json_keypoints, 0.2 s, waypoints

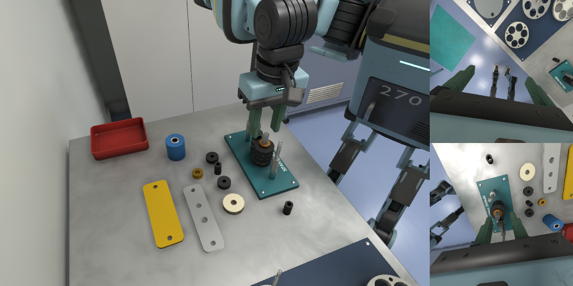R 455 -233 124, 1 0 -100, 87 -50 1, 38. L 482 130 217, 0 0 -100, 0 -100 0, 110. Base. Camera 837 -53 491, -55 -44 -71, -63 77 1
{"right": {"points": [453.9, -233.5, 244.3, 430.0, -218.9, 124.1, 479.9, -247.7, 124.5]}, "left": {"points": [482.4, 129.9, 336.7, 482.5, 64.9, 216.7, 482.4, 194.9, 216.6]}, "base": [0.0, 0.0, 0.000]}

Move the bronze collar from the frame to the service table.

{"right": {"points": [444.8, -232.8, 244.3, 420.2, -218.0, 124.3, 470.1, -246.7, 124.3]}, "left": {"points": [482.6, 130.1, 336.2, 482.7, 65.1, 216.1, 482.6, 195.1, 216.2]}, "base": [0.1, 0.1, 0.000]}
